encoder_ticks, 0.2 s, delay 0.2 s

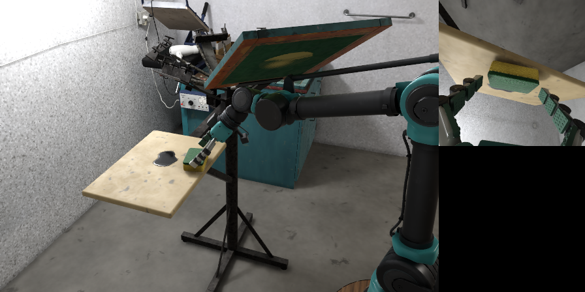R joints 20 6 110 25 57 -40, 858 -186 35, 63 14 -77, -22 98 0, 116. Camera 383 749 667, 34 -80 -50, -93 -38 -2
2281,2117,3294,2329,2701,1589,116

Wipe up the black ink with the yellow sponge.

2277,2125,3301,2325,2700,1593,116
